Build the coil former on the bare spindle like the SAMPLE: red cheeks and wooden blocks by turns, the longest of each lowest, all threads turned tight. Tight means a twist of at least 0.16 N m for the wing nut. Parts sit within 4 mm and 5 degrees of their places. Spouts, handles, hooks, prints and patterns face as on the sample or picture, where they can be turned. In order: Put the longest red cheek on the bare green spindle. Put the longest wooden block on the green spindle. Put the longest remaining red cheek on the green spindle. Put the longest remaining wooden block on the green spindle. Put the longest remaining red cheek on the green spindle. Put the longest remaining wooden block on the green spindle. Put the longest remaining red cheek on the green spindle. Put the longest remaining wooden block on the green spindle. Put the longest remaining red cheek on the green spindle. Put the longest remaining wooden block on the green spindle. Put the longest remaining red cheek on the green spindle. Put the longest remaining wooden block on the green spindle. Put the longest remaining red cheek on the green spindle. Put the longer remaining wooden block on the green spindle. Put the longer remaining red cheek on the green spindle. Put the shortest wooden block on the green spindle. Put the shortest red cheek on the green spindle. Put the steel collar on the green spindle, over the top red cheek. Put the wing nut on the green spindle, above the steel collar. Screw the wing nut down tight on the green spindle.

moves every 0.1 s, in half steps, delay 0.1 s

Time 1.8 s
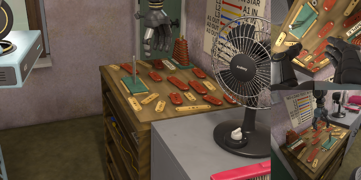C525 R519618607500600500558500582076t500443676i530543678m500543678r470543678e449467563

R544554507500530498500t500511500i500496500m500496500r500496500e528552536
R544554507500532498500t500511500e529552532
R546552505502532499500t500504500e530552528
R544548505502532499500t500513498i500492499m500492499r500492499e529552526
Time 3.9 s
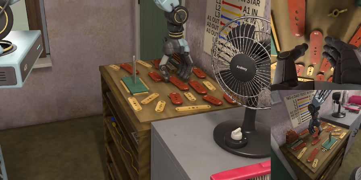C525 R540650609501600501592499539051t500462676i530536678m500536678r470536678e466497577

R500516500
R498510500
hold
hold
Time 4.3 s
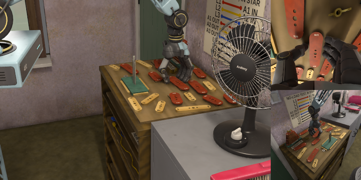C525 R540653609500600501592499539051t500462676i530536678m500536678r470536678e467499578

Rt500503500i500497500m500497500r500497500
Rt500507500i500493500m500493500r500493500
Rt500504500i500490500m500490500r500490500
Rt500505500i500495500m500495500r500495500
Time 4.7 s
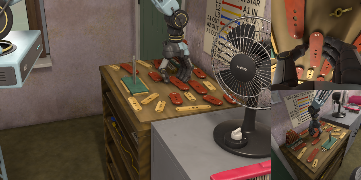C525 R540653609500600501592500539048t500463676i530534678m500534678r470534678e467499578

Rt500505500i500496500m500496500r500496500
Rt500502500i500501500m500501500r500501500
Rt500505499i500499500m500499500r500499500
Rt500508498i500497499m500497499r500497499
Rt500509498
hold
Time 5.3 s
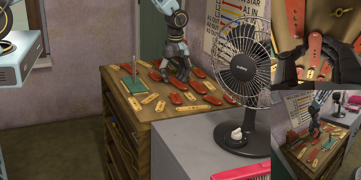C525 R540653609500600500592500539041t500464676i530528678m500528678r470528678e467499578

hold
R504492501
R502476500
R490446498500502498500i500497499m500497499r500497499
R474420496r500496499
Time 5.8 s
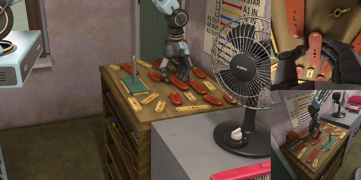C525 R540650609500600501592499539040t500465676i530528678m500528678r470528678e465495577

R457402498500502498500
R443400498500504500500
R433402496500506502500e426418490
R425408494498506501500e422422489
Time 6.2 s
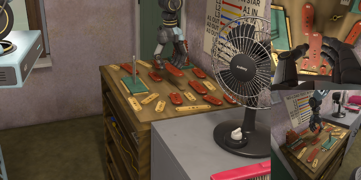C525 R531631609501600501593498537040t500465676i530528678m500528678r470528678e453478573

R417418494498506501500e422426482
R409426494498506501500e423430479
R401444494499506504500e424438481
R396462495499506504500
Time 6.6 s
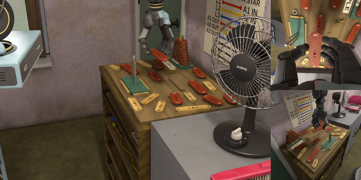C525 R514614608501600501594498533040t500465676i530528678m500528678r470528678e436463569

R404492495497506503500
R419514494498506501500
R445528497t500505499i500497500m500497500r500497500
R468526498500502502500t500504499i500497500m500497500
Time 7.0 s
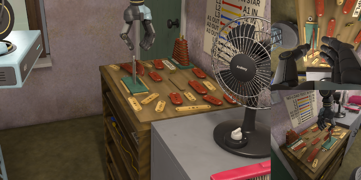C525 R496613606501600500596499529031t500471674i530525677m500525677r470525677e427458568

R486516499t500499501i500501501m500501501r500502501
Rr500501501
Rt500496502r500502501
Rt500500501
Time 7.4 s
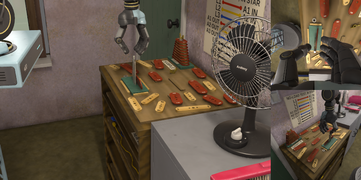C525 R493616606500600500596500529031t500471675i530525678m500525678r470525678e428458569

R502502492
R505506481t500501500i500501500m500501500r500501500
R513516466500502500500t500499500i500502500
R518528453m500501500r500501500
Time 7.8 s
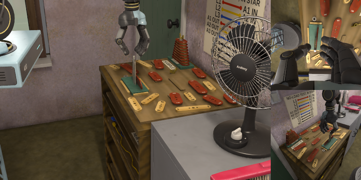C525 R494617603500600500596500528032t500471676i530526678m500526678r470526678e429458568

R520542443500504502500m500501500r500501500
R520552443m500500501r500499500
R517558451t500504500i500496500m500496500r500495500
R513560464500502500500m500495500
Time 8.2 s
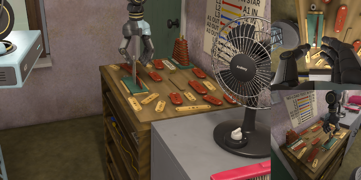C525 R498628592499600500596501526032t500471676i530527678m500526678r470525678e439462567

R507550479t500504500i500496500
R502538492t500501500i500500501m500499500
R500520498t500507498i500497499m500496499r500496499
R498508500t500501500i500498500m500499500r500499500
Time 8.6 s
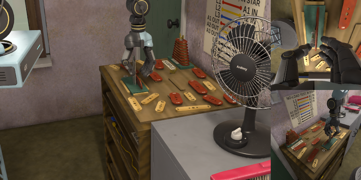C525 R499636589499600500597501526024t500475675i530524678m500522678r470521678e444467568

Rt500503499i500497499m500498499r500498499
R500500500t500498501i500501500m500501500r500501500
Rt500501500i500499500m500499500r500500499
Rt500506498i500497499m500497499r500498499
R500502500500500498500t500510497i500495499m500495499r500495499
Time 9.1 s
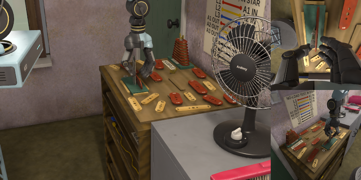C525 R499636589499600500597501526019t500478675i530521677m500520677r470520677e445467568

R498508500501500496500t500498501i500501501m500502501r500502501
R498516500502500492500t500495502i500502501m500503501
R499526498503500488500
R499530498503500486500t500497501
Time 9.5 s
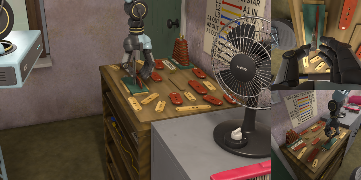C525 R499639589504600501597496526020t500477675i530521678m500521678r470521678e445468569

R497526497503500486500
R498518500502500490500
hold
R500502500500500498500
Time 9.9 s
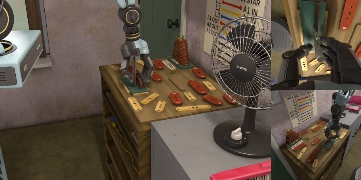C525 R499643589511599503596489526021t500477676i530521678m500521678r470521678e446469570

hold
Rt500503500i500496500m500496500r500496500
Rt500504500r500495500
Rt500504500i500495500m500496500
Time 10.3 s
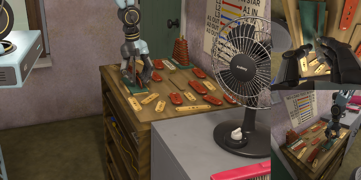C525 R499643589511599503596489526019t500478676i530520678m500520678r470520678e446469570

Rt500504500i500495500m500495500r500495500
Rt500504500i500495500r500495500
Rt500504500i500495500m500495500r500495500
Rt500504500i500495500m500495500r500495500
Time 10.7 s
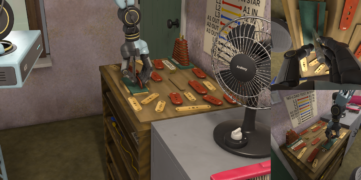C525 R499643589511599503596489526008t500483676i530513678m500514678r470513678e446469570

Rt500504500i500495500m500495500r500495500
Rt500504500i500498500m500495500r500495500
Rt500504500i500501500m500495500r500496500
Rt500502499i500498499m500499499r500499499
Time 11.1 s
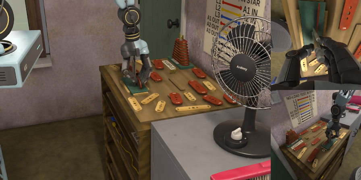C525 R499643589511599503596489526001t500486676i530511679m500510679r470509679e446469570

Rt500505497i500495498m500498498r500498498
Rt500509496i500493498m500496498r500497498
Ri500494498m500496498
Rm500495498r500495498
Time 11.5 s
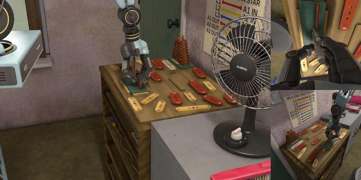C525 R499643589511599503596489526000t500487675i530510678m500510678r470509678e446469570

R504496499
R511492499500500502500
R523488498498500508500
R540486498497498514500
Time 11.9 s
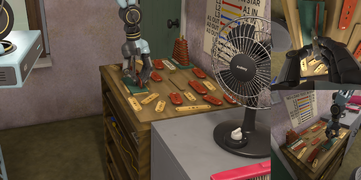C525 R501642589509600502596491526000t500487675i530510678m500509678r470509678e446469569

R558486498496498517500
R574488502495496521500e546536499
R585492505494496525500e557552504
R591498508493496529500e569568505
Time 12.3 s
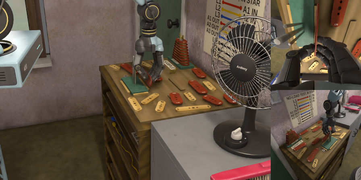C525 R514640589494600498596506528000t500487675i530510678m500509678r470509678e455476569

R592502511493496529500e575580504
R592506513493496529500e580592503
R585512513493496527500e578602501
R581518514494496525500e577610499
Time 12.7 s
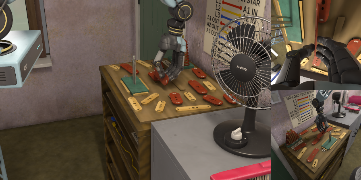C525 R533641592474596492592527530000t500487675i530510678m500509678r470509678e471494570

R569524513497496522500e567608496
R554526514498498518500
R537526509497498512500
R521520505499500506500
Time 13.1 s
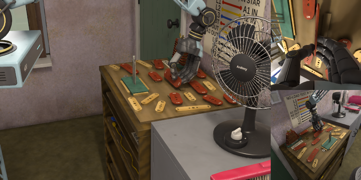C525 R544646594461591488586540530000t500487675i530510678m500509678r470509678e482514569

R508512502500500502500
R502506500
hold
hold
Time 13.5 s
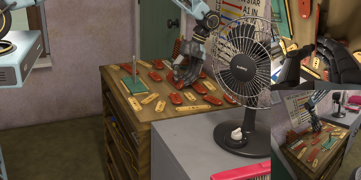C525 R545647595460591488586541530000t500487675i530510678m500509678r470509678e483518569

hold
R502502500500502502500
R504508501499504504500t500506498i500496499m500497499r500497499
Rt500502500i500499500m500499500r500499500
R502502499t500499500i500501500m500501500r500501500
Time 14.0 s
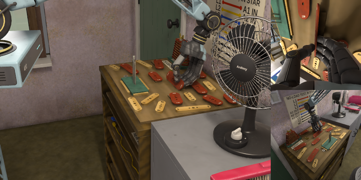C525 R546648595459590488586543529000t500486675i530510678m500510678r470509678e484520569

hold
Rm500501500r500501500
Rt500499500i500501500m500501500r500501500
Rt500497500i500503500m500503500r500503500
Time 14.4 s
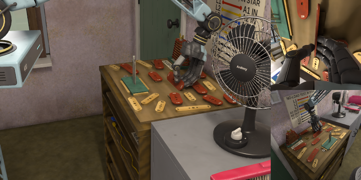C525 R546648595459590488586543529003t500485676i530511678m500511678r470510678e485520569

Rt500492500i500508500m500508500r500508500
R500500500t500489500i500511500m500511500r500511500
Rt500488500i500512500m500512500r500513500
Rt500488500i500512500m500512500r500513500
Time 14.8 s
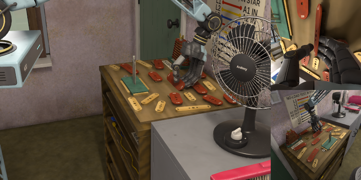C525 R546648595459590488586543529019t500477676i530520679m500519678r470519678e485520569

Rt500488500i500512500m500512500r500512500
Rt500490500i500509500m500510500r500510500
Rt500494500
hold
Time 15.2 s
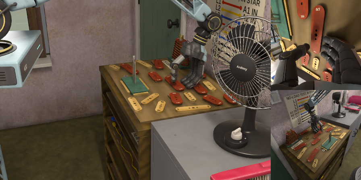C525 R546648595459590488586543529043t500466676i530532679m500532678r470531678e485520569

hold
hold
hold
R500498500
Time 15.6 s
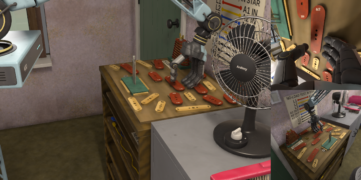C525 R546648595459590488586543529048t500463676i530534679m500535678r470534678e485520569

hold
hold
R502498500
hold
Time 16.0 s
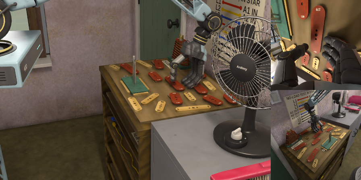C525 R546648595459590488586543529048t500463676i530534679m500535678r470534678e485520569

R502496499
R500496498
R502494500
hold
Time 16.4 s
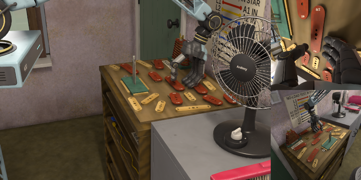C525 R546647595459590488586543529048t500463676i530534679m500535678r470534678e485520569

R499492506501500494500
R495490511503500488500
R489488520507500481500
R483490527509502473500
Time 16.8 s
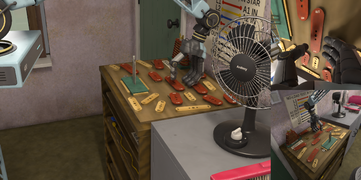C525 R546646597465593491589536529048t500463676i530534679m500535678r470535678e481514570

R482492532508502467500
R479494536509502465500
R481498534509500465500
R482502531508500469500
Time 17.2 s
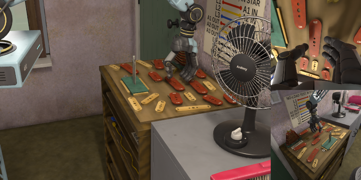C525 R543645603485599496594516530048t500463676i530534679m500535678r470535678e473502573

R486504523506502475500
R490508516506502483500
hold
R500502502
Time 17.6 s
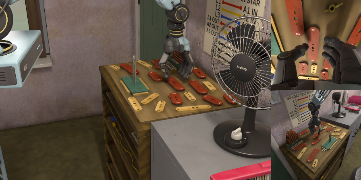C525 R541647608501600501596499529048t500463676i530534679m500535678r470535678e465494576

hold
hold
R497506487t500499500i500502499m500501500r500501500
R498512477
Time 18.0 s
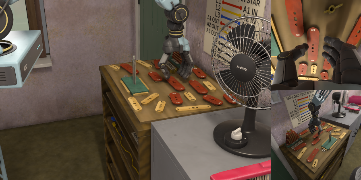C525 R541647607501600501596499529049t500463676i530534678m500535678r470535678e465494576

R497522472
R498528477i500501500m500501500r500501500
R498528485498500500500
R500518494
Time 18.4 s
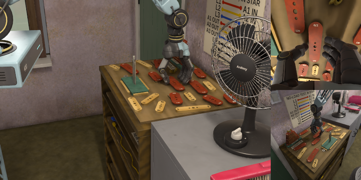C525 R540652603501600501596499529050t500462676i530536678m500536678r470536678e467495575

hold
R500504500
Rt500499500
Rt500503500i500497500m500496500r500497500
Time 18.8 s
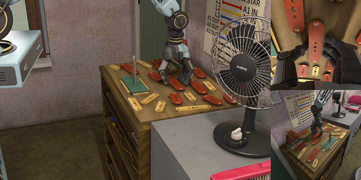C525 R540653603500600500596500529050t500462676i530536678m500536678r470536678e468496575

Rt500504500i500493500m500495500r500495500
Ri500490500m500495500
Rt500504500i500496500m500495500r500495500
Rt500505500i500496500m500495500r500495500
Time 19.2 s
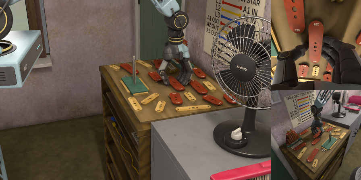C525 R540653603500600500596500529044t500464676i530529678m500531678r470531678e468496575

Ri500501500r500495500
Rt500501500i500499500m500499500r500501500
Rt500504499i500498499m500499499r500500499
Rt500507498i500496499m500497499r500498499
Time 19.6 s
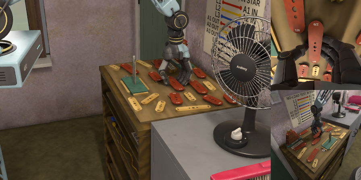C525 R540653603500600500596500529042t500463676i530529678m500529678r470529678e468496575

Rt500509498r500497499
hold
Rm500497499
Rr500497499
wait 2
